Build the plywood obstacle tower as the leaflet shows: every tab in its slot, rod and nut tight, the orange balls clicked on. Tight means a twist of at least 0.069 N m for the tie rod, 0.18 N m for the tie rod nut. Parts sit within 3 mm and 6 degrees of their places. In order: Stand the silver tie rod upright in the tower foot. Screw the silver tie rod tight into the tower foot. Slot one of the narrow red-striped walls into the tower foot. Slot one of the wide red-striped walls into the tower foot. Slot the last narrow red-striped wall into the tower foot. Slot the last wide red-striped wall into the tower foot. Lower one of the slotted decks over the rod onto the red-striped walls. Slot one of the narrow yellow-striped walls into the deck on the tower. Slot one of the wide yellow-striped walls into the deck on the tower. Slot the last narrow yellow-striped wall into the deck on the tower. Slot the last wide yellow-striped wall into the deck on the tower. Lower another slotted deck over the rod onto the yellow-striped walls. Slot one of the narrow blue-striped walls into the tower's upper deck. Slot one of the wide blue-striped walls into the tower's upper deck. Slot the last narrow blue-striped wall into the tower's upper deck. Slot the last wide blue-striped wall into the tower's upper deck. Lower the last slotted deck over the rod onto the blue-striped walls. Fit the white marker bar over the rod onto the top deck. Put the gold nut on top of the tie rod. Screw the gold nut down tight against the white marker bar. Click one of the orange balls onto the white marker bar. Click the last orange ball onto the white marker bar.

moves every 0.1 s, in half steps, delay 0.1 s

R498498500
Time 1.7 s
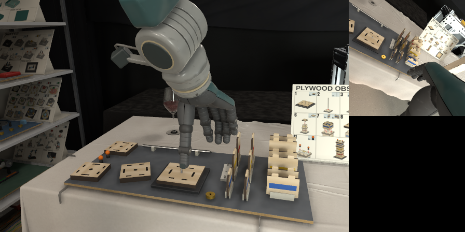C516 R508549369499600500550500586096t515488623i521606624m504606625r487607622l472604602e464437308

hold
Ri501500500r500489501l500498501
Ri502500500m501500500r500458494l502476507
Rm502500500r502436467l506446496
Rm502500500r503448447l507438468
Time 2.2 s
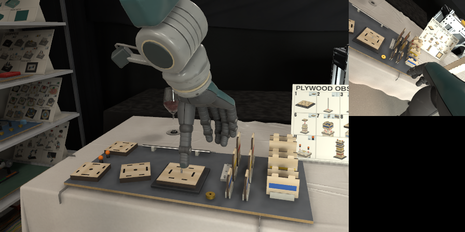C516 R508549369499600500550501586096t515488623i522605624m504606625r487579621l473590608e464437308

Ri501500500r502475456l504461454
Rl502488462
hold
Rr500501495l501501494
R496496499l500500498
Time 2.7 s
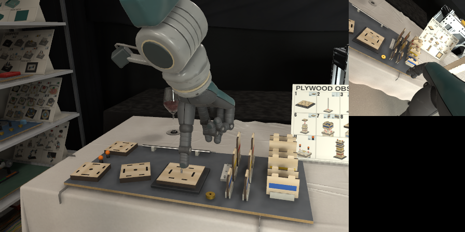C516 R508549369499600500550501586096t515488623i524605624m506606625r490539570l479539561e464437308

R496484499e503488497
R498468500e505470497
R498454500e502456501
R498444500e492448508
R496448501e493452506
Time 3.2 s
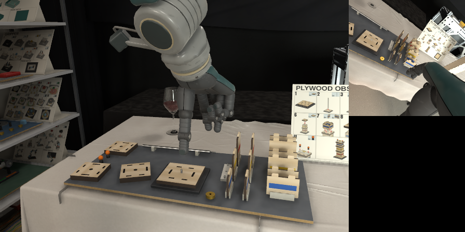C516 R508541369499600500550501586096t515488623i524605624m506606625r490540566l478539560e463431308

R496456501e500458502
R498462499e506462499
R500458498e504460499
R498456500e502458500
R496456501e502460500
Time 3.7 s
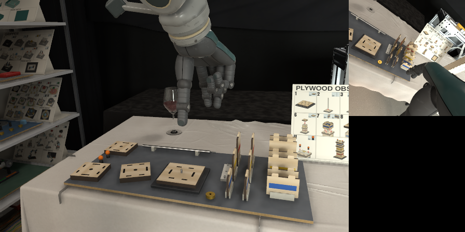C516 R508528369499600500550501586096t515488623i524605624m506606625r490540566l478539560e462417309

R496460501e505462497
R498468500e514470490
Re516486490
R498496499
hold
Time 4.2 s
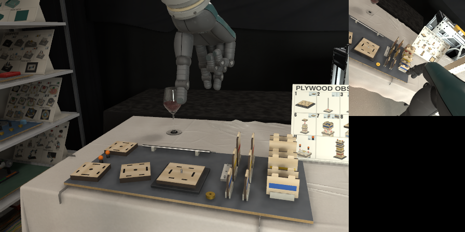C516 R508523369499600500550501586096t515488623i524605624m506606625r490540566l478539560e464410308

hold
hold
hold
B505500504
B516500513
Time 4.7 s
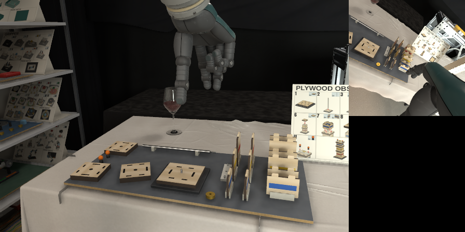C516 R508522369499600500550501586096t515488623i524605624m506606625r490540566l478539560e464410308

B529501523
B540502532
B547503538
B549503540
B547503538
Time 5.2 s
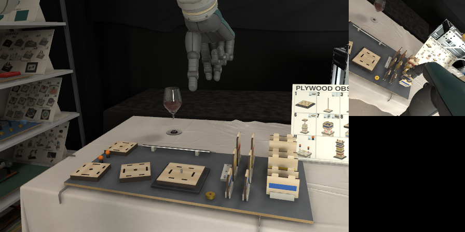C516 R514523399499600500541501591096t515488623i524605624m506606625r490540566l478539560e474410329

B541502534
B532502526
B520501516
hold
hold
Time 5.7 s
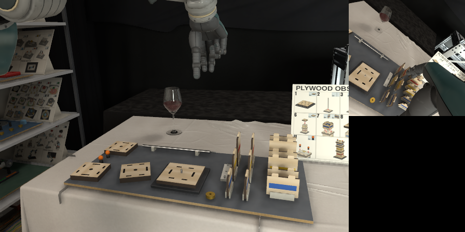C516 R516522427499600499532501595096t515488623i524605624m506606625r490540566l478539560e484410357

hold
hold
hold
hold
hold
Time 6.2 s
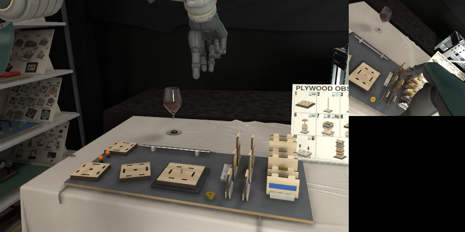C516 R516522426499600500533501595096t515488623i524605624m506606625r490540566l478539560e484410357

hold
hold
hold
R500500500
R503502503502500500500
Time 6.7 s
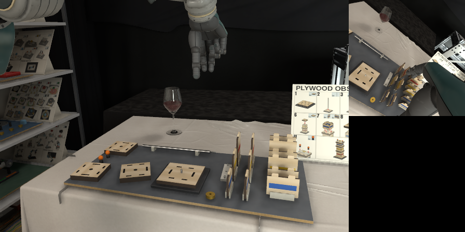C516 R516522426499600500533501595096t515488623i524605624m506606625r490540566l478539560e484410357

R510504508503500497500
R517504510505500497500
R522506513505500497500
R526510516507500496500
R532514521509502494500
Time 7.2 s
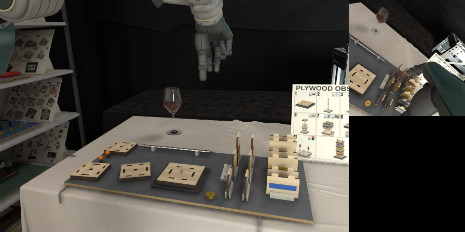C516 R520524429501600503533497594096t515488623i524605624m506606625r490540566l478539560e488414355

R537516524509502494500
R541520527509502494500
R542524531511502493500
R545528535511504493500
R546532537511506493500
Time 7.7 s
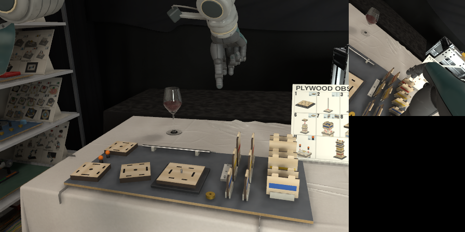C516 R531529436506599512534487593096t515488623i524605624m506606625r490540566l478539560e499427351

R545536541511506493500e552596486
R542542548511506493500
R539548551509506494500
R535552553509508494500e542612511
R530556559507508496500e537618518
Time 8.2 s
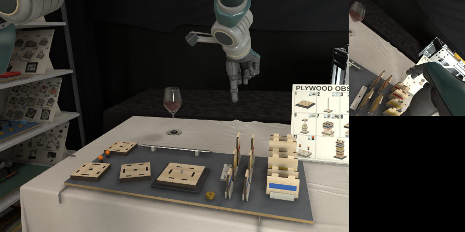C516 R544541448512597520538477590096t515488623i524605624m506606625r490540566l478539560e512451349

R521560565505506497500e531618528
R514564569503506497500
R504568571502508500500
R493568576e509614557
R484568580499504502500e503604567
